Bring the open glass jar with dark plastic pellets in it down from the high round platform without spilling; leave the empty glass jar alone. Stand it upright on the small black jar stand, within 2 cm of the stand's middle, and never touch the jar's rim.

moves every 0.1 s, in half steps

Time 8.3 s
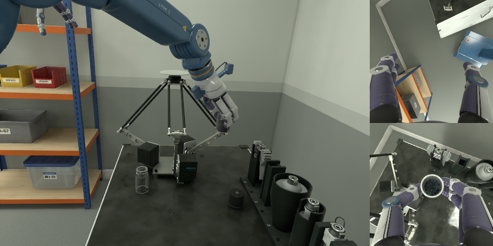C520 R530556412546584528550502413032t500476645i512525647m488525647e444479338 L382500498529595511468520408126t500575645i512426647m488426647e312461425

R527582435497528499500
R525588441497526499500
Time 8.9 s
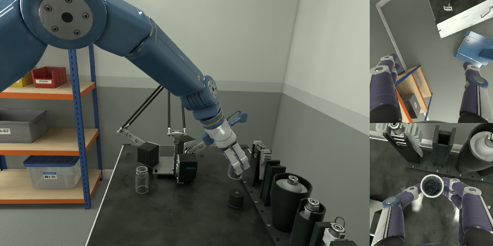C520 R539583400550585517531501405032t500476645i512525647m488525647e455491337 L382500498529595511468520408126t500575645i512426647m488426647e312461425

R508552482
R502538487
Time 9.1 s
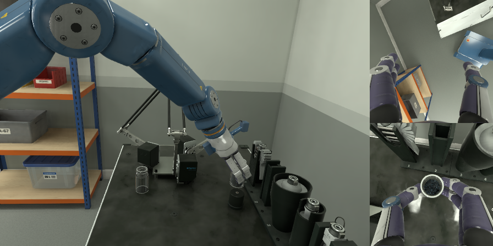C520 R541589399550585516530501405032t500476645i512525647m488525647e457494339 L382500498529595511468520408126t500575645i512426647m488426647e312461425

R498524489
R495514491
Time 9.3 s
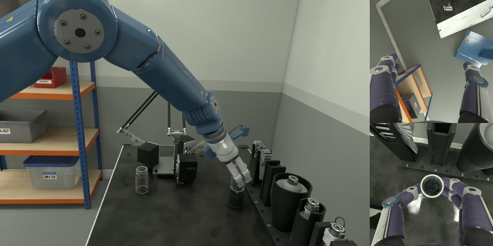C520 R541591399550585516530501405032t500476645i512525647m488525647e458496340 L382500498529595511468520408126t500575645i512426647m488426647e312461425

R492508491
hold
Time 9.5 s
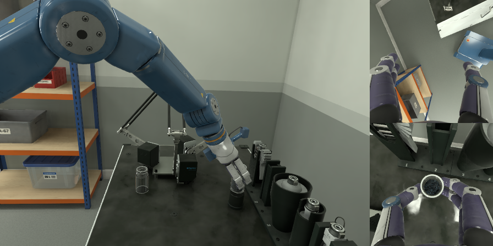C520 R541592399550585516530501405032t500476645i512525647m488525647e458496341 L382500498529595511468520408126t500575645i512426647m488426647e312461425

R491498489500502500500
hold
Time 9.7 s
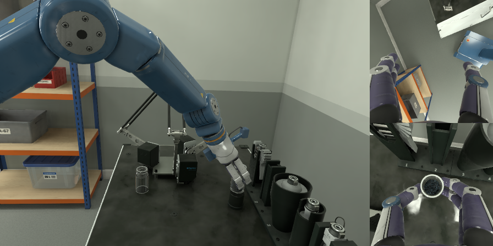C520 R541592399550585516530501404032t500476645i512525647m488525647e458496341 L382500498529595511468520408126t500575645i512426647m488426647e312461425

hold
R494506490499500498500
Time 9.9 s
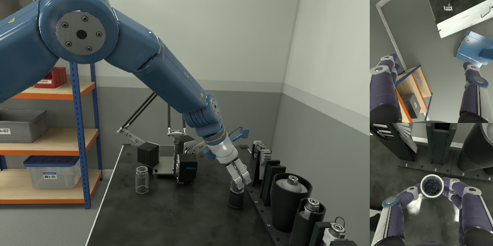C520 R541592399550585516530501404032t500476645i512525647m488525647e458496341 L382500498529595511468520408126t500575645i512426647m488426647e312461425

R494516490
R494516490499502498500
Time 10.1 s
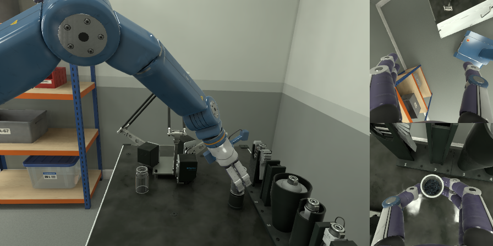C520 R541594399551585516530500405032t500476645i512525647m488525647e459497341 L382500498529595511468520408126t500575645i512426647m488426647e312461425

R494508490
R492502491
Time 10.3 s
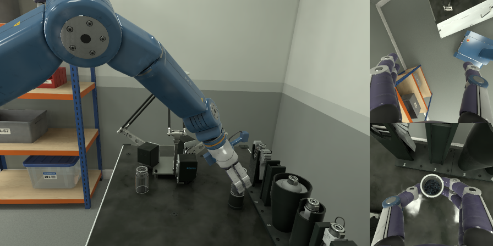C520 R542595399551584516529500404032t500476645i512525647m488525647e459497342 L382500498529595511468520408126t500575645i512426647m488426647e312461425

hold
R491500489
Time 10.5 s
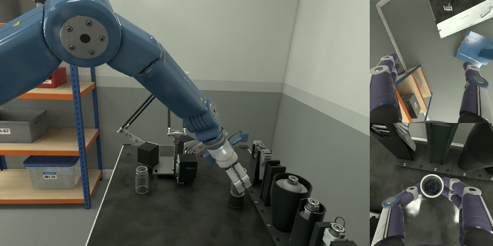C520 R542595399551584516529500404032t500476645i512525647m488525647e459498342 L382500498529595511468520408126t500575645i512426647m488426647e312461425

hold
hold
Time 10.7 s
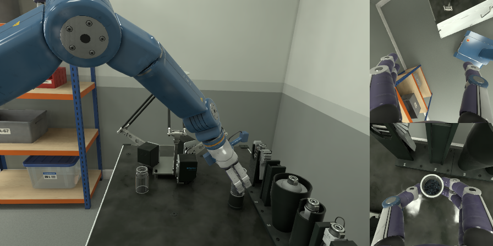C520 R542595399551584516529500404032t500476645i512525647m488525647e459498342 L382500498529595511468520408126t500575645i512426647m488426647e312461425

hold
hold
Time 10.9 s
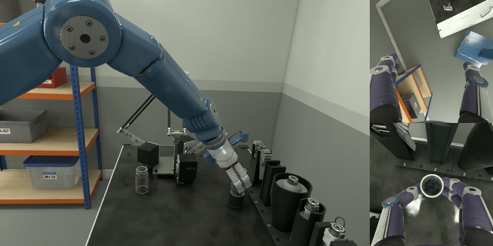C520 R542595399551584516529500404032t500476645i512525647m488525647e459498342 L382500498529595511468520408126t500575645i512426647m488426647e312461425

hold
Rt500515495
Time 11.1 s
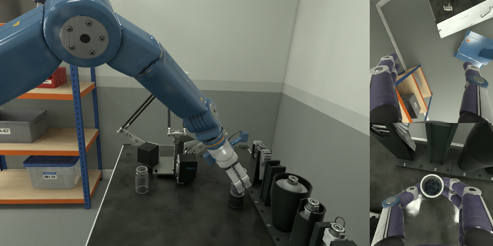C520 R542595399551584516529500404032t500476645i512525647m488525647e459498342 L382500498529595511468520408126t500575645i512426647m488426647e312461425

Rt500506498i500496499m500495499
Rt500492500i500507500m500507500
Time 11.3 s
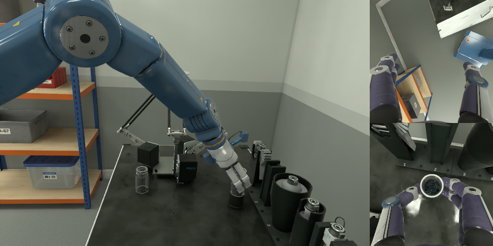C520 R542595399551584516529500404033t500475645i512525647m488525647e459498342 L382500498529595511468520408126t500575645i512426647m488426647e312461425

Rt500485500i500514500m500514500
Rt500484500i500515500m500515500
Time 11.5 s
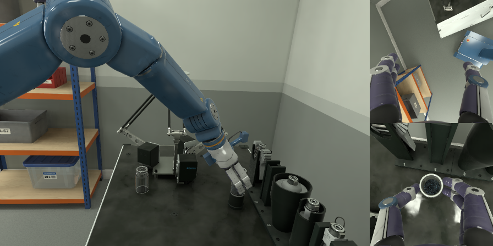C520 R542595399551584516529500404048t500467645i512532647m488532647e459498342 L382500498529595511468520408126t500575645i512426647m488426647e312461425

Ri500511500m500510500
Rt500495500i500504500
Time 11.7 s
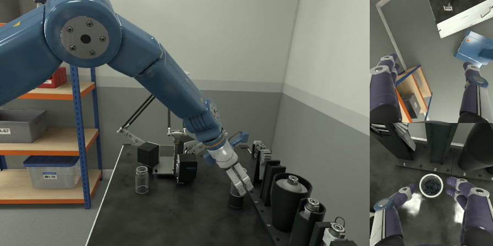C520 R542595399551584516529500404062t500460645i512539647m488539647e459498342 L382500498529595511468520408126t500575645i512426647m488426647e312461425

Rt500499500m500501500
R491494489
